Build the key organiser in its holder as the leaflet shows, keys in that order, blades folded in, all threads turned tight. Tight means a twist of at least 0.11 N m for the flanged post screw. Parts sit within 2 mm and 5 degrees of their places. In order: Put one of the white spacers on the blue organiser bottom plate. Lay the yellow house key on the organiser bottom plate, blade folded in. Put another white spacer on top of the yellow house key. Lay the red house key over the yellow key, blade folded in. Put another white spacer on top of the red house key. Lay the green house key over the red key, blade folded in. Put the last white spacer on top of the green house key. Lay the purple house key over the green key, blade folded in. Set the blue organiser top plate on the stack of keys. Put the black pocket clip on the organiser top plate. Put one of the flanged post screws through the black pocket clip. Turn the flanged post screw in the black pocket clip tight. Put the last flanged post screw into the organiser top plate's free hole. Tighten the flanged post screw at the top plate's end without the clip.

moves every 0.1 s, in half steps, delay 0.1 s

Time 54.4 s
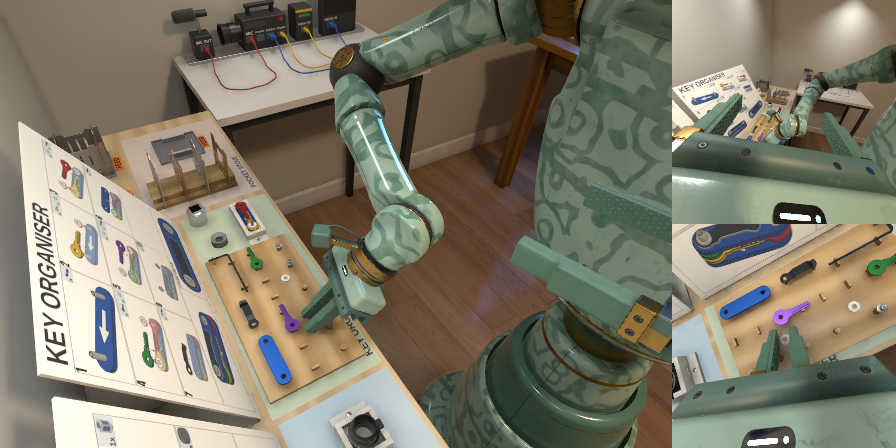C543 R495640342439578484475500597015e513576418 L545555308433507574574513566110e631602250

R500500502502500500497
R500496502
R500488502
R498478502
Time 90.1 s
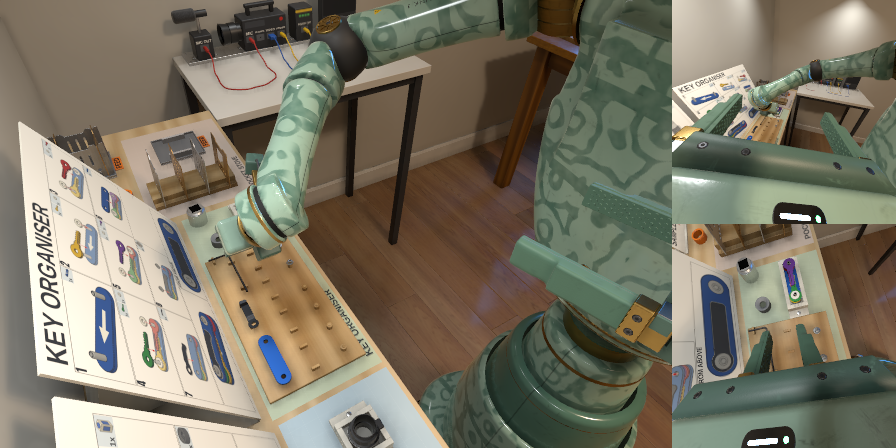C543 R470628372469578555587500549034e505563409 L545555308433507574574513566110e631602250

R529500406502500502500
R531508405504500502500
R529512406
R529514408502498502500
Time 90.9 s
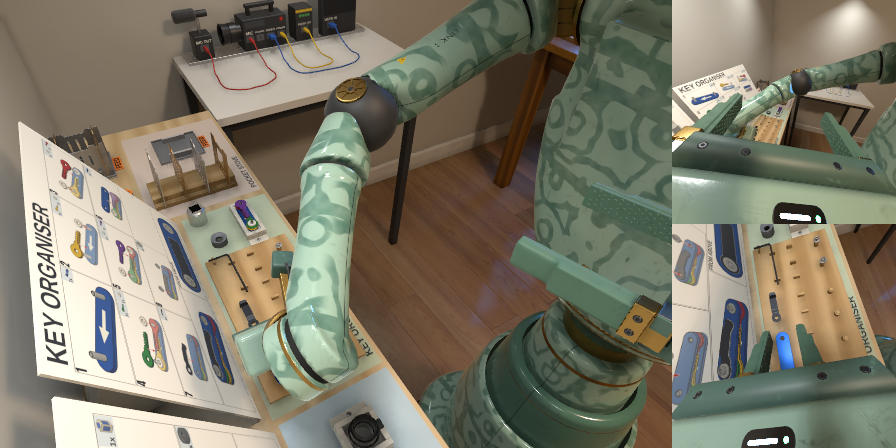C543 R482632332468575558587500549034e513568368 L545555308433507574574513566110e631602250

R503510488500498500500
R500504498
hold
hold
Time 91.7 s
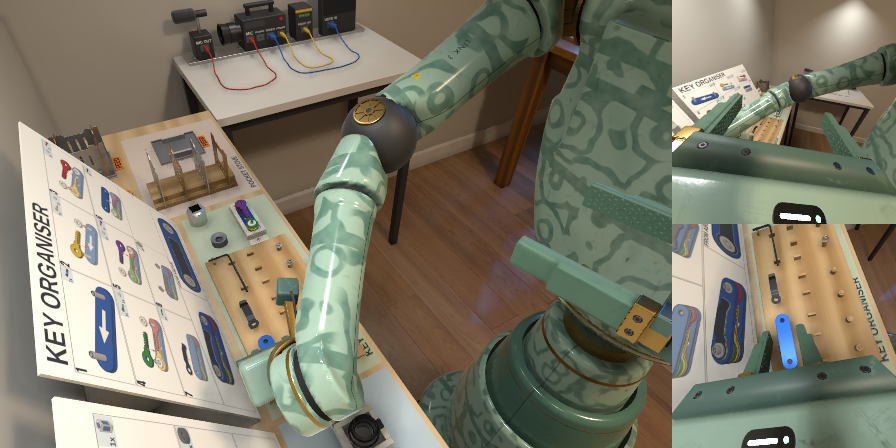C543 R483636328467574558587500549034e517570362 L545555308433507574574513566110e631602250

R502512500
R500506500
R500502500
hold
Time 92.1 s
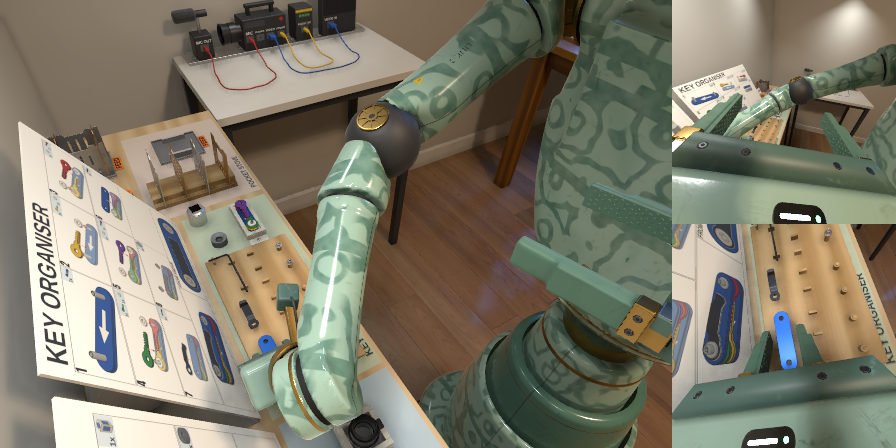C543 R483639328467574558587500550034e518571361 L545555308433507574574513566110e631602250

R502498500500500500481
hold
hold
hold
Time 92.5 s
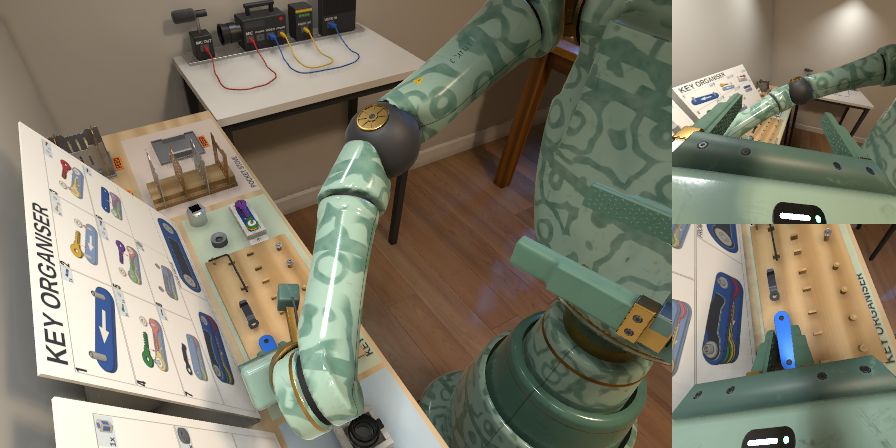C543 R483639328467574558587500550021e518571361 L545555308433507574574513566110e631602250

hold
R500496502
R500492502500500500490
R498484506
R495476514
R489472535
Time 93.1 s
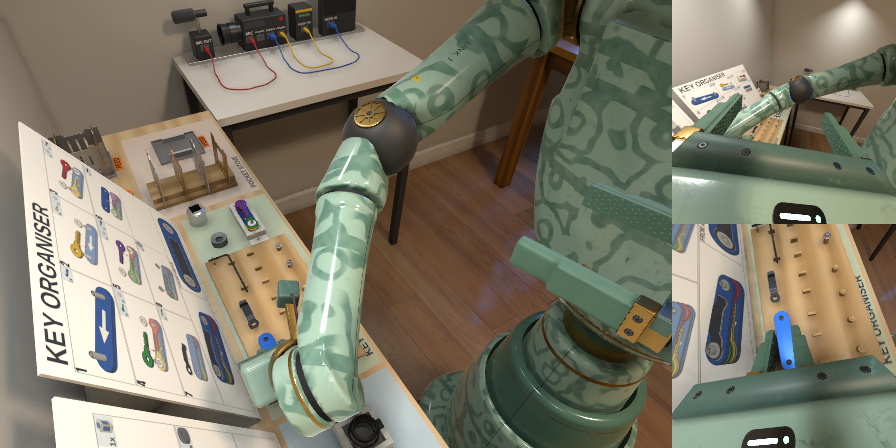C543 R483637328467574558587500550021e517571363 L545555308433507574574513566110e631602250

R484474555
R477476574
R472478586500502500500
R471482592
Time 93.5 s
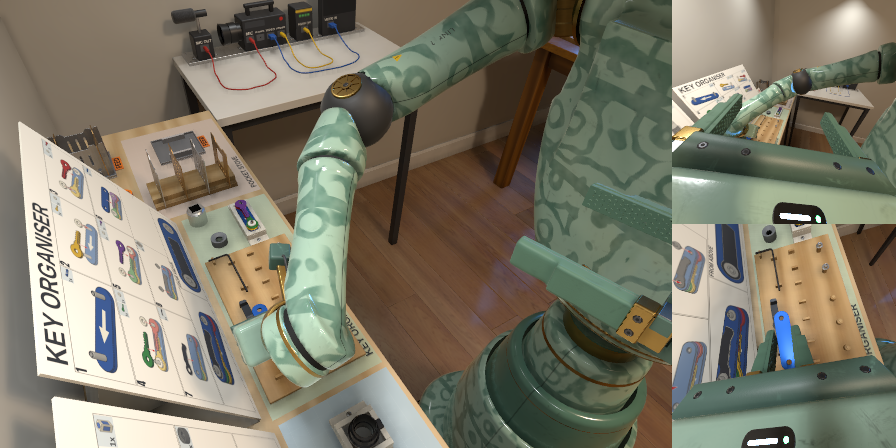C543 R479631339466575558586500550021e509567376 L545555308433507574574513566110e631602250

R471482594
R471486594
R471492594
R471498594
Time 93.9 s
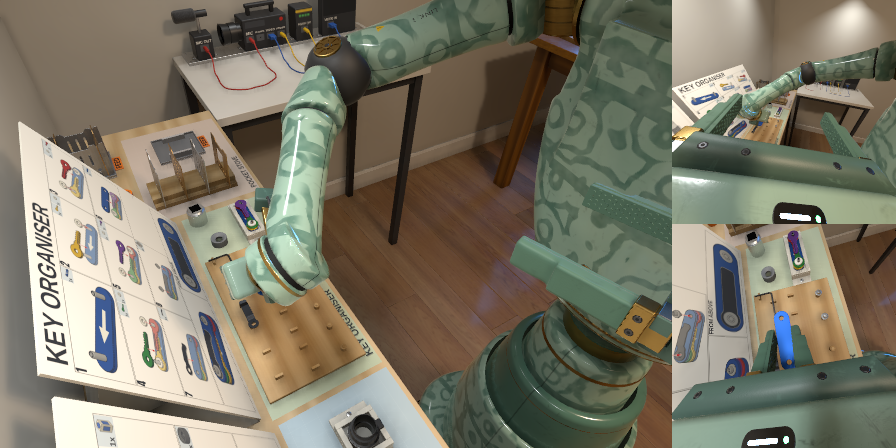C543 R473628359467575557587500550021e504564396 L545555308433507574574513566110e631602250

R471502594
R471506594502502500500
R471508592
R474510584
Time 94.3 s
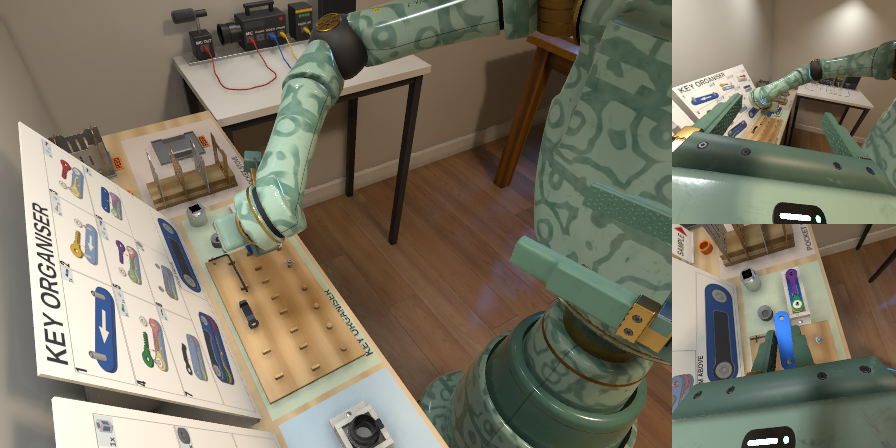C543 R466628380468575558587500549021e505563413 L545555308433507574574513566110e631602250

R477510572
R486512551
R492514531
R497510512
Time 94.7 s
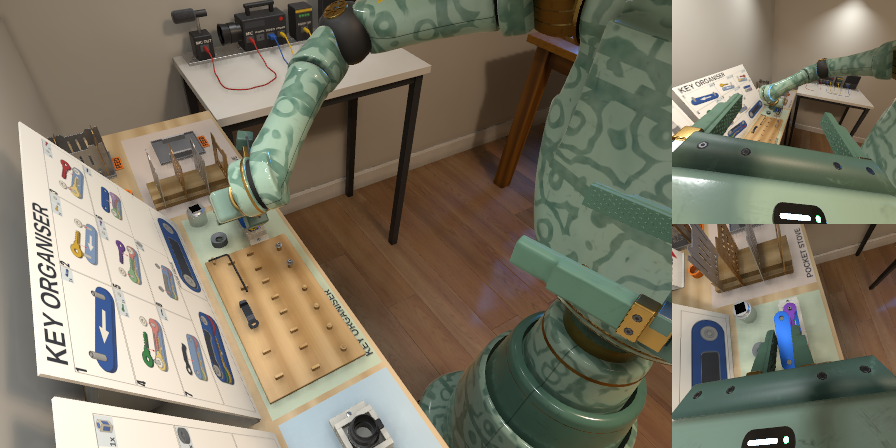C543 R461631395468575558587499549021e508562424 L545555309433507574574513566110e631602250

R500508502
hold
hold
hold
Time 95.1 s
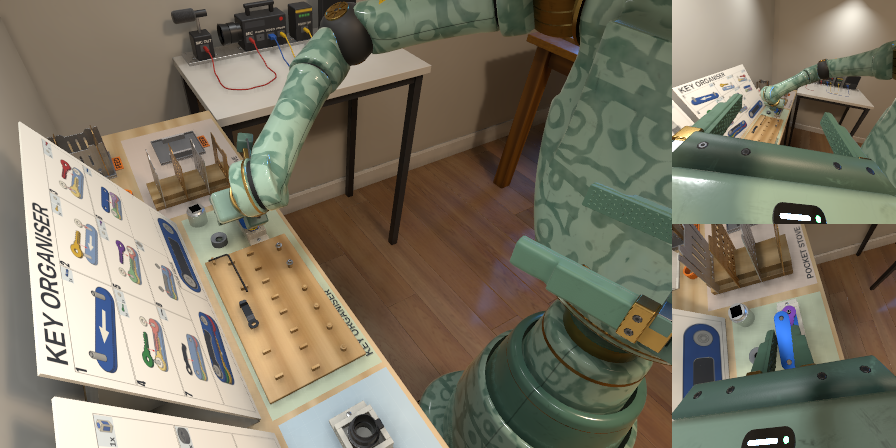C543 R461633397468575558587499549021e509563424 L545555308433507574574513566110e631602250

R500498506
R503500512
R505502516
R505502518
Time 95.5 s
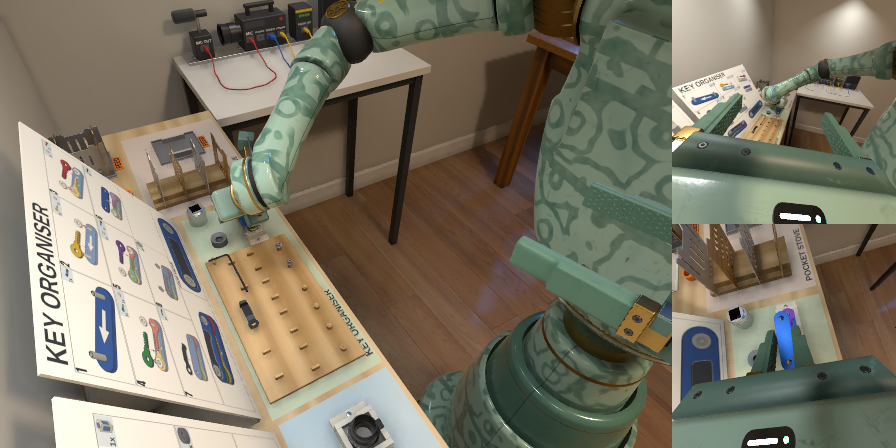C543 R461633399468574558587500549021e509562425 L545555308433507574574513566110e631602250

R505502514
R503502508
R502502504
hold
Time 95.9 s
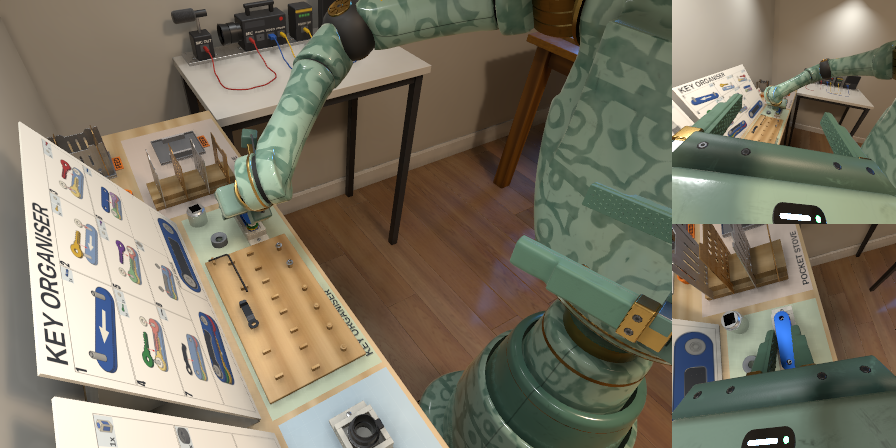C543 R462634401468575558587499549021e510562428 L545555308433507574574513566110e631602250

R500502502
R500502502
R500504500
R502504500
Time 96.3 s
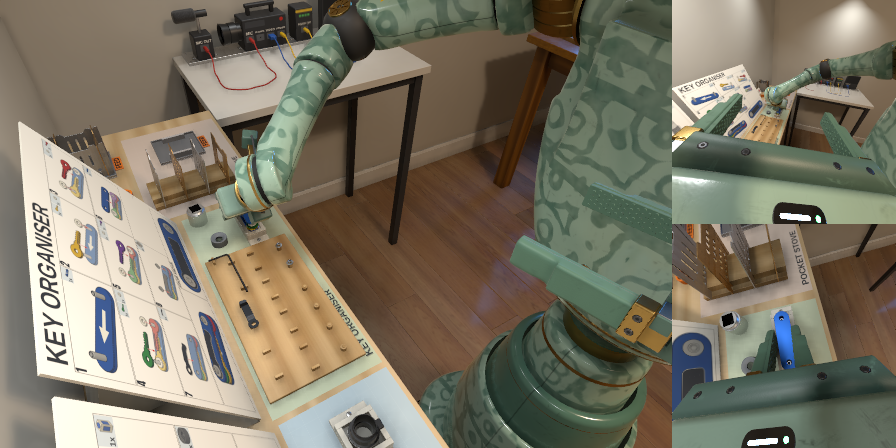C543 R462634401468575558587499549021e510562428 L545555308433507574574513566110e631602250

R502504500
R500506500
hold
hold
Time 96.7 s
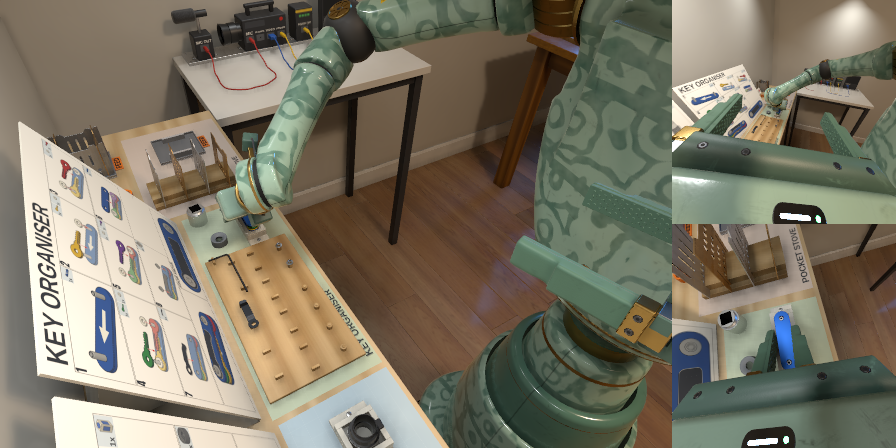C543 R462636401468574558587499549021e510563427 L545555308433507574574513566110e631602250

hold
R502500502500500500510
R502500502500500500508
R500498500
hold
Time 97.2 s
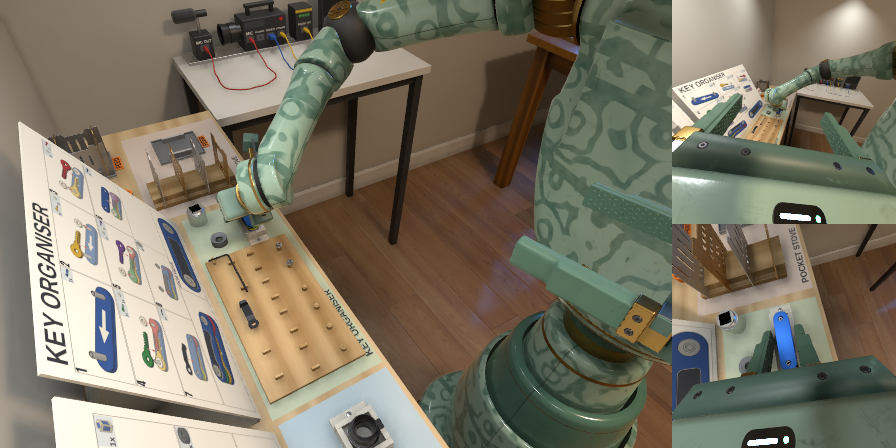C543 R462636401468574558587499549029e510563427 L545555308433507574574513566110e631602250

R500496500
R502492500
R501486492
R502478480
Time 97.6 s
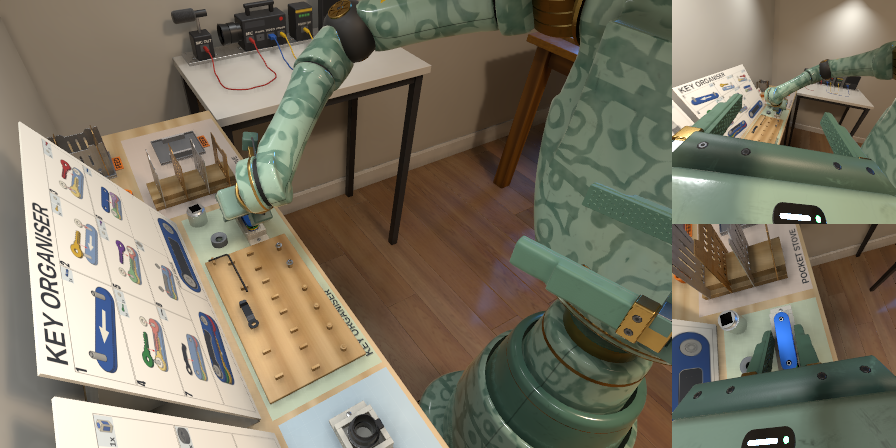C543 R462635401468574558587499549029e510563428 L545555308433507574574513566110e631602250

R507476459
R513478435
R516480415500500500495
R517484400
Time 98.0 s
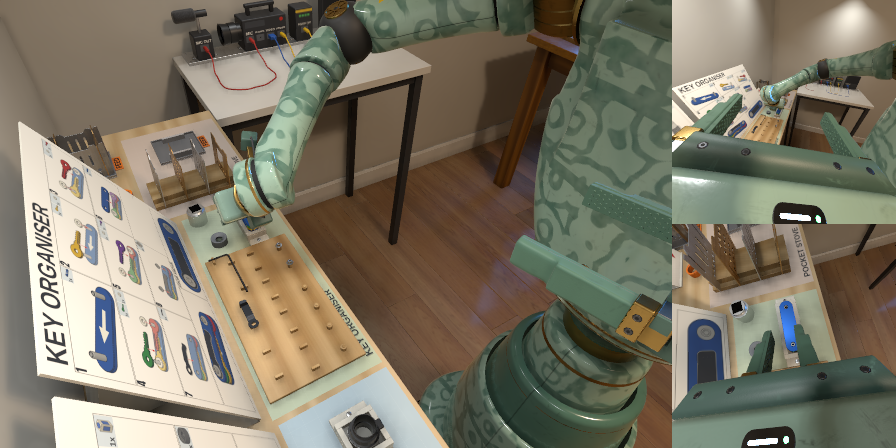C543 R463630393468575558587500549029e508562423 L545555309433507574574513566110e631602250

R518492396
R518502394
R518508394
R518514396
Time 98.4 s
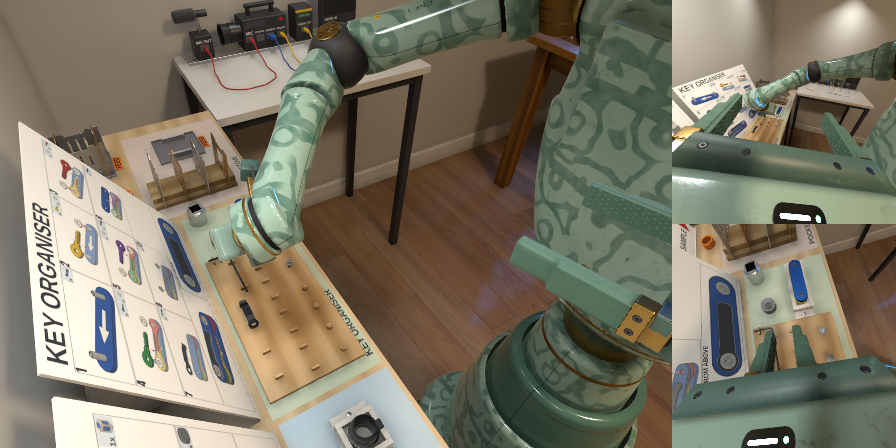C543 R467629370468574558587500549024e505565404 L545555308433507574574513566110e631602250

R517518408
R515518427
R510516451
R506514475
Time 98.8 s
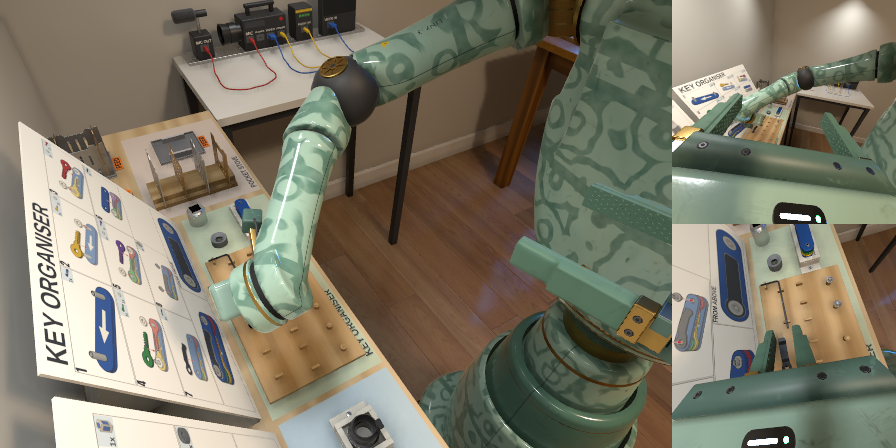C543 R470632350468574559587499549024e507568384 L545555308433507574574513566110e631602250

R501508492
hold
hold
hold
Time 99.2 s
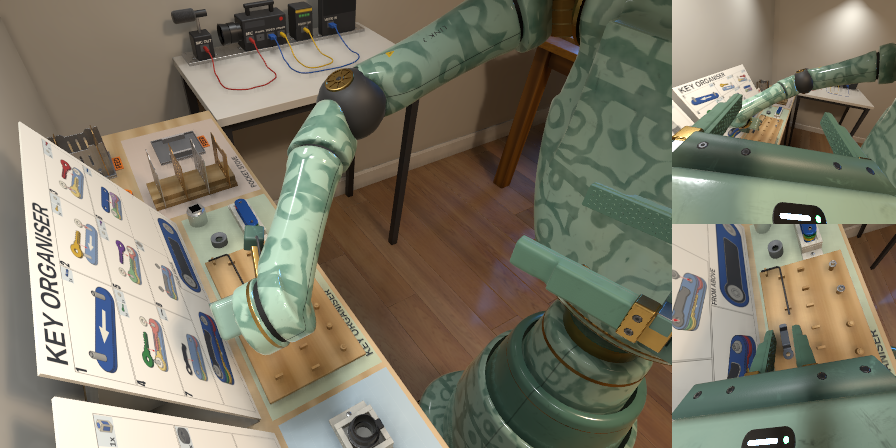C543 R471634347468574558587500549024e509569380 L545555308433507574574513566110e631602250

R500504502
R500508500500498500500
R498512500
R498514500
R500510500
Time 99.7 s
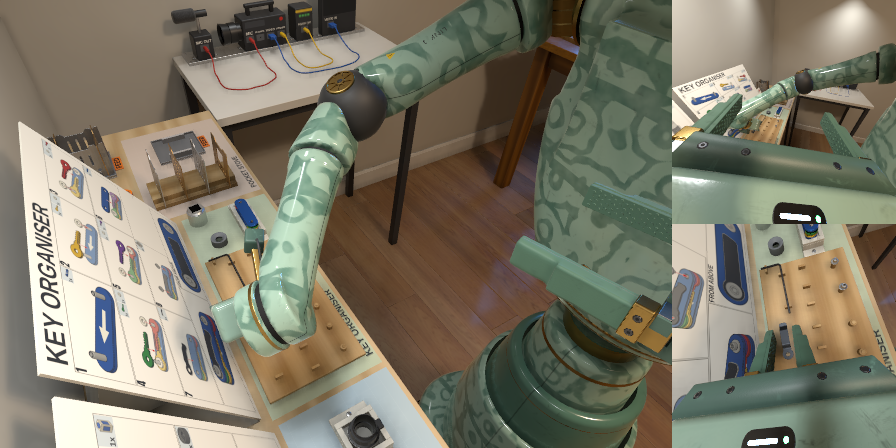C543 R471636347467574558587500550024e509570380 L545555308433507574574513566110e631602250

R502506500
hold
hold
R500500500498500500484
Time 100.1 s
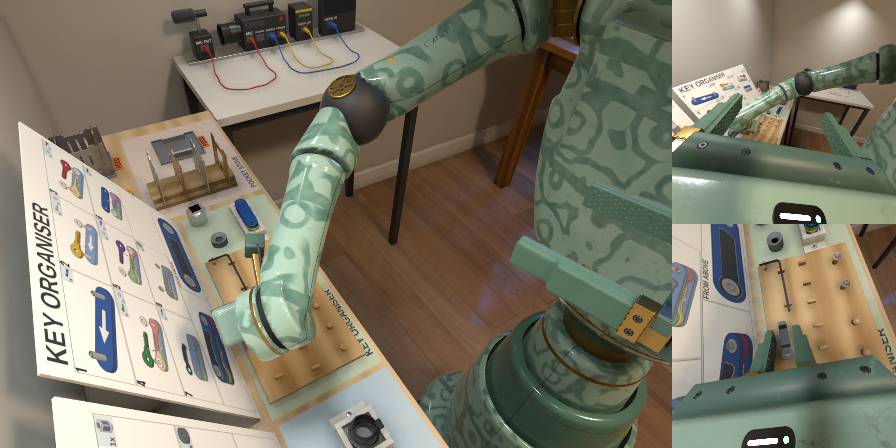C543 R471638347467574558587500550024e510571379 L545555308433507574574513566110e631602250

hold
hold
hold
R500498500
R500494500500498500496
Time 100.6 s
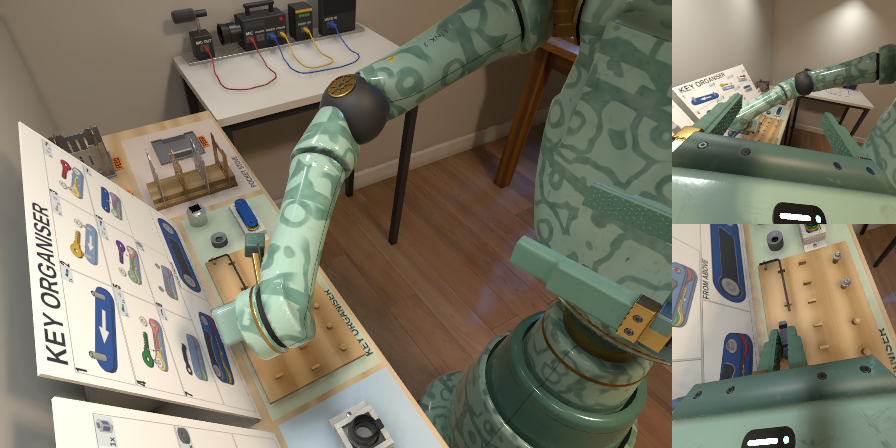C543 R471638347467575558587500550011e510571380 L545555308433507574574513566110e631602250

R500490502500498500504
R501482510
R498474520
R493472543500502500500
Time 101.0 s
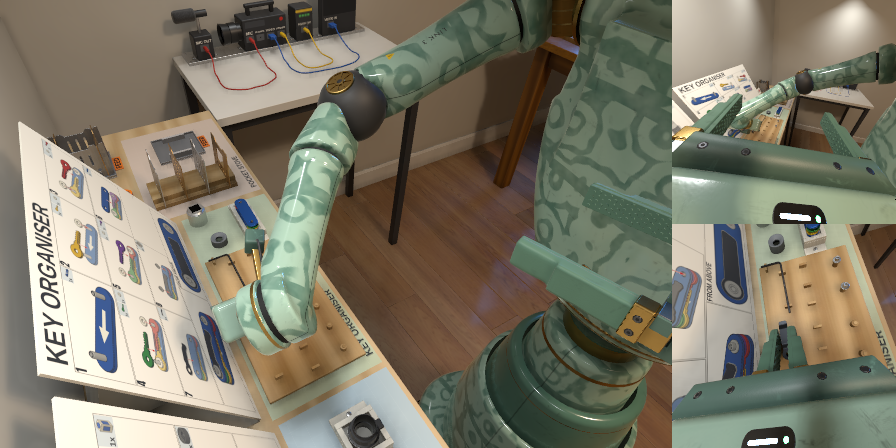C543 R471636347466575557586500551011e509570382 L545555308433507574574513566110e631602250

R491472565
R490474585
R487476599
R488484605
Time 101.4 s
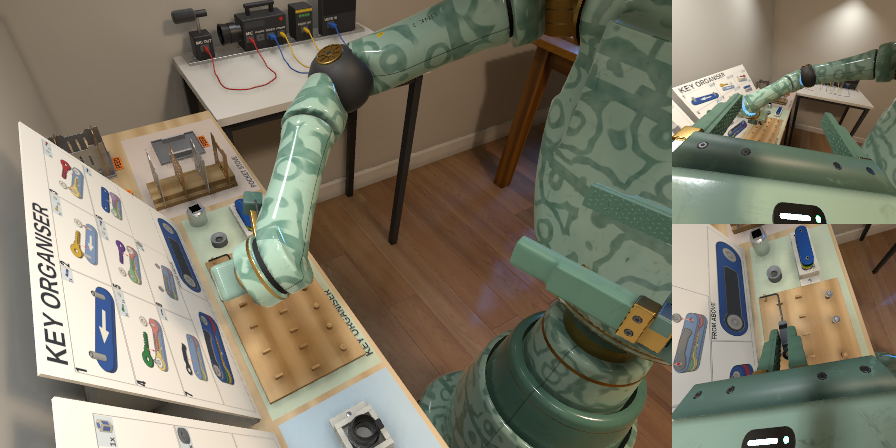C543 R469630360466575557587501550011e505566396 L545555308433507574574513566110e631602250

R488490605502502500500
R486498605
R486504603
R489508597
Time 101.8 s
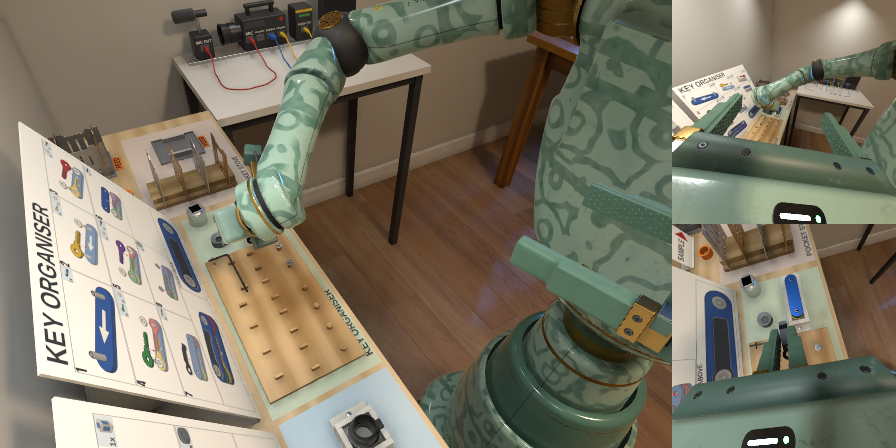C543 R466628383467575558587500550011e506563417 L545555308433507574574513566110e631602250

R490510585
R493512561500502500500
R497514536
R499512516
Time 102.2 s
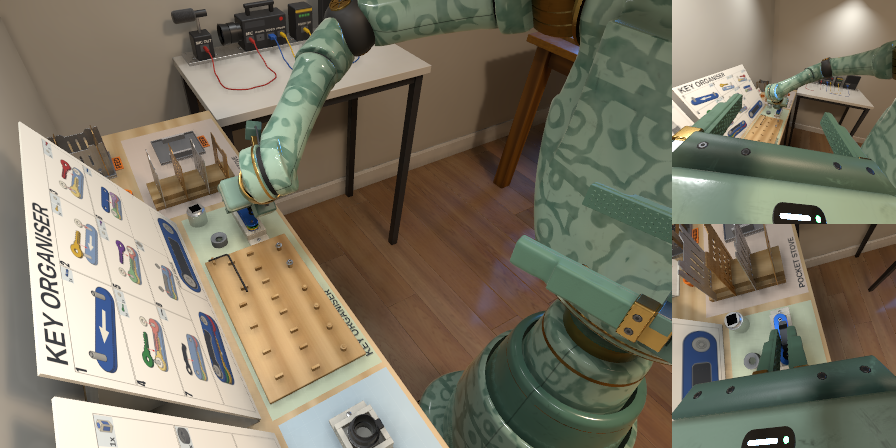C543 R464630401468575558587500549011e510561430 L545555309433507574574513566110e631602250

R500508506
hold
R500500500
hold
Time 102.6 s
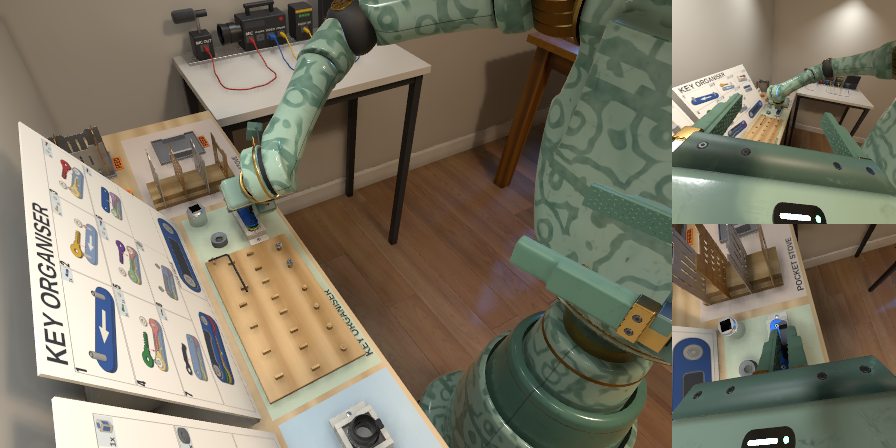C543 R464632404468575558587500549011e511561431 L545555308433507574574513566110e631602250

hold
R500500494
R501500486
R501500482500502500500
R501500482500504500500
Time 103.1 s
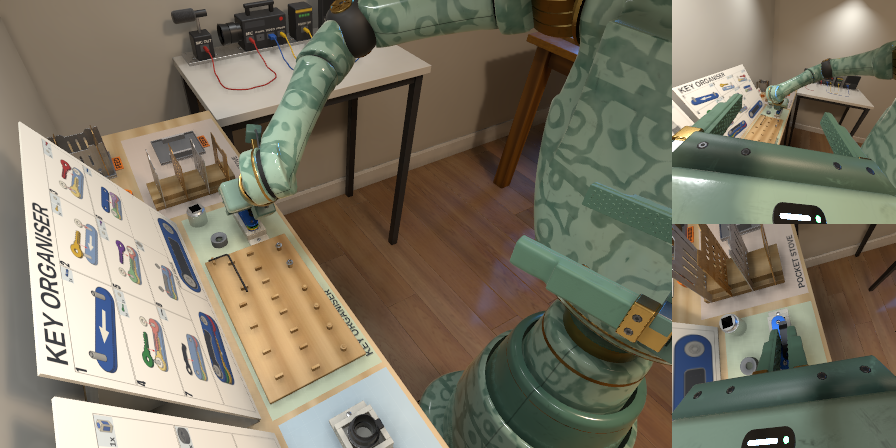C543 R463632402468575558587500549011e511562430 L545555308433507574574513566110e631602250

R499502486
R499502490
hold
R502500498
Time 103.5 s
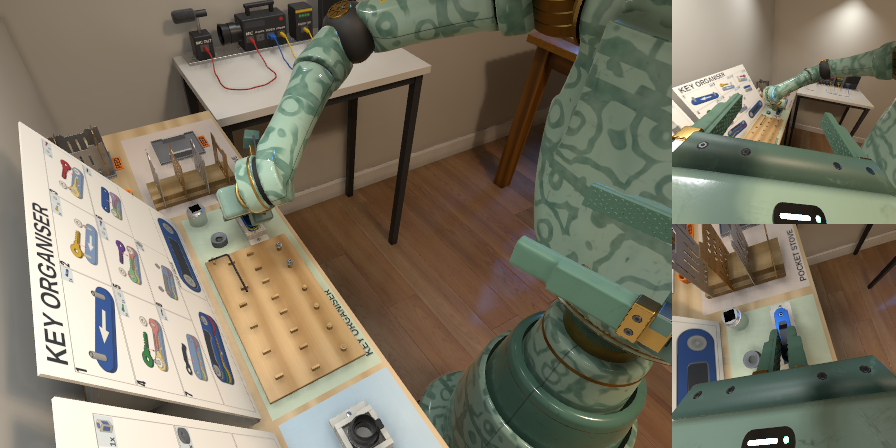C543 R463633399469575559588500547011e510563427 L545555308433507574574513566110e631602250

R502502500
R500504500
R500504500
hold
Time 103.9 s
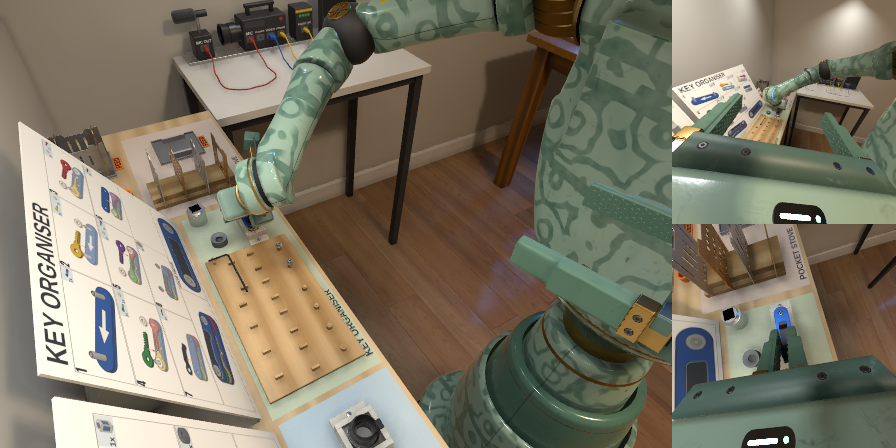C543 R463633399469575559588500547011e510563426 L545555308433507574574513566110e631602250

R500502502
hold
hold
hold
R502498500500500500510
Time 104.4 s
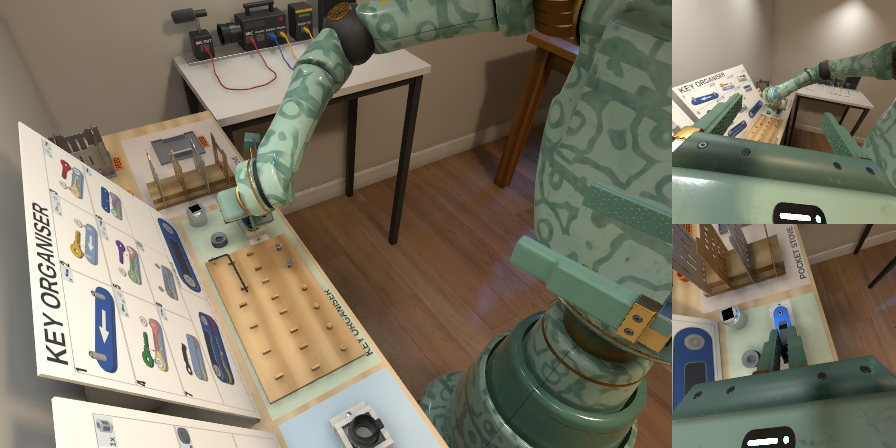C543 R463634399469575559588500547011e510564426 L545555308433507574574513566110e631602250

R502498500500500500508
hold
R500500500
R500498500
R500492500
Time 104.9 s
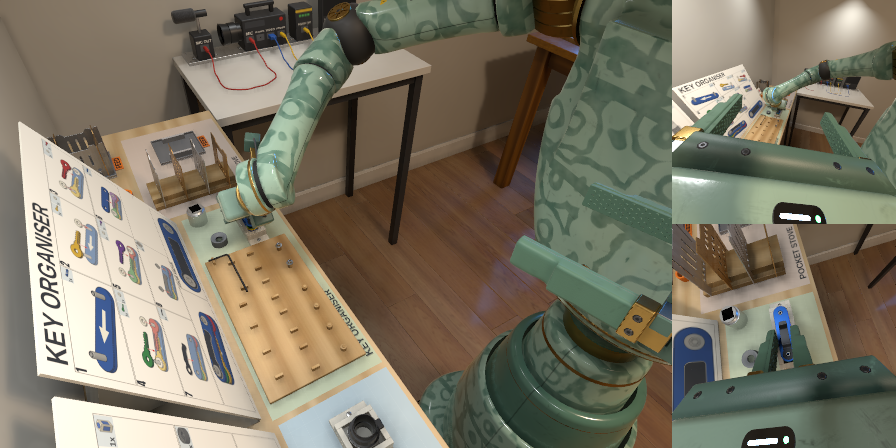C543 R463634399469575559588500547019e510564426 L545555308433507574574513566110e631602250

R504486498498494498500
R508482493494484494500
R513480487487472489503
R519482481481458485500
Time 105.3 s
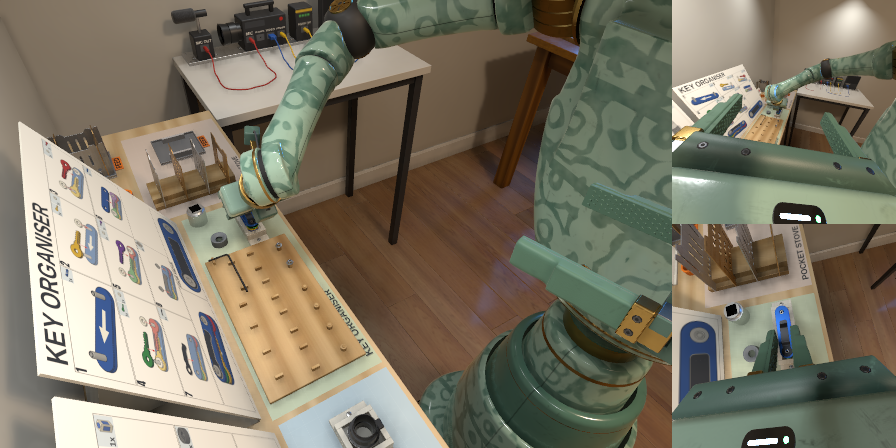C543 R464631398466578553584499554019e510562429 L545555308433507574574513566110e631602250

R522488476478448480500
R526494474480442475500
R526498472480440473500
R526502472484440471500
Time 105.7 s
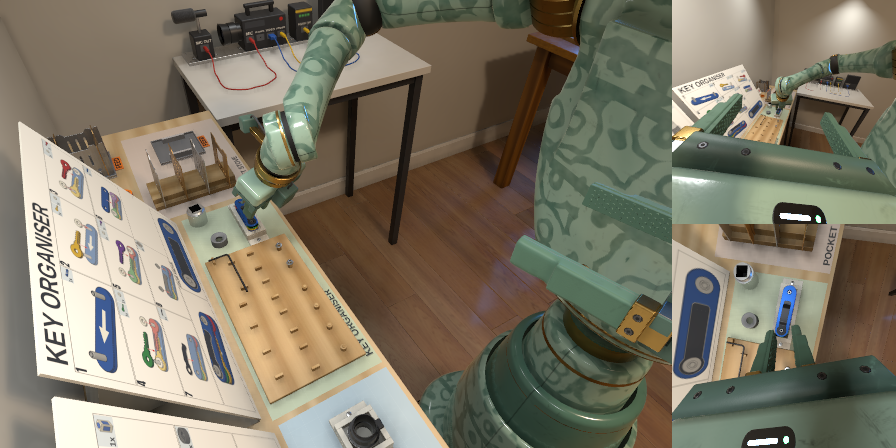C543 R470629392464590526556498583022e515557440 L545555308433507574574513566110e631602250

R526504472488440469500
R528508472489440467500
R528510474491442467500
R526514474495442466500
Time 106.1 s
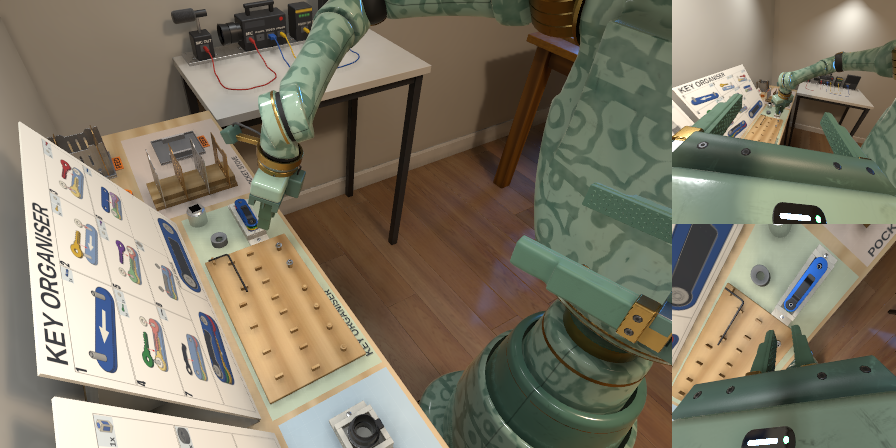C543 R475630386480598505513498599022e517554445 L545555308433507574574513566110e631602250

R522518476500450472500
R517520483500460478500e486506477
R513518489501474486500
R506512496500488494500
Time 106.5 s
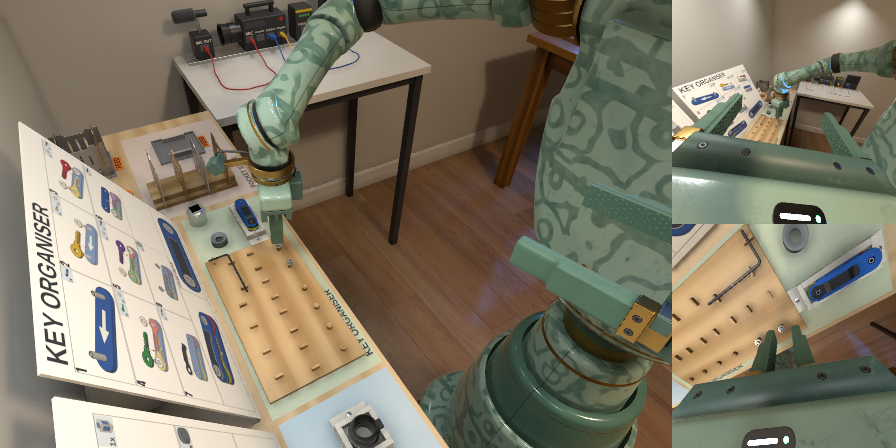C543 R480634382498600500479500598022e515555442 L545555308433507574574513566110e631601250

R502508500
R502502500500500500500
R502500500
hold
